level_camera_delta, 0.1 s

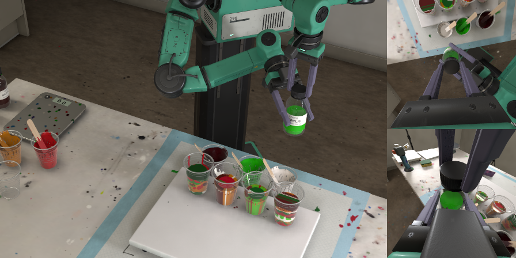R 294 1044 1312, 31 47 -83, -94 0 -35, 56. L 288 960 1328, 0 100 0, -85 0 53, 39. Camera 1264, 1 64 77, 100 -2 0

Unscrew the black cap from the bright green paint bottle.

R500499500500500500490 L500500501500488500490
